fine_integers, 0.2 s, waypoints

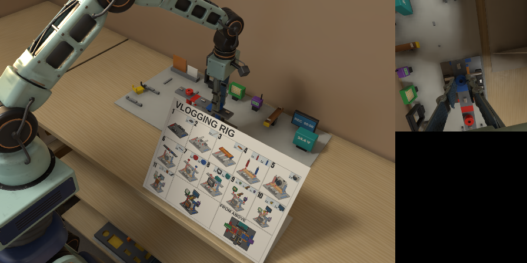R 611 -177 165, 1 1 -100, -100 -9 -1, 25. Base. Camera -198 -658 912, 60 41 -69, 61 -79 5
61092,-17666,16466,-23043,21129,-85,2522,0,0,0

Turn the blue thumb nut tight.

61009,-17778,16467,-16956,26292,-145,0,-12,-24,-2
